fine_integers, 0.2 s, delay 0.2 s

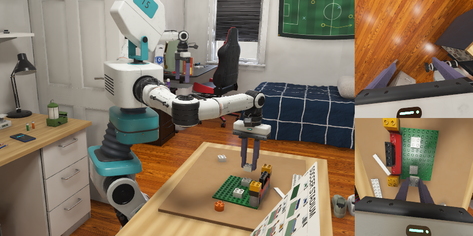R 343 -499 85, 0 0 -100, -56 83 0, 30. L 477 402 267, 0 0 -100, 0 -100 0, 128. Base. Camera -394 -1460 610, 40 88 -28, 91 -41 1
34282,-49948,8525,-9200,29996,12,3032,47744,40154,26734,31409,16,6,12800,0,0,0

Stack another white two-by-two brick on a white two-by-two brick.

31936,-52247,7675,-10242,29657,15,0,47753,40188,26712,31418,16,8,12800,1,2,1
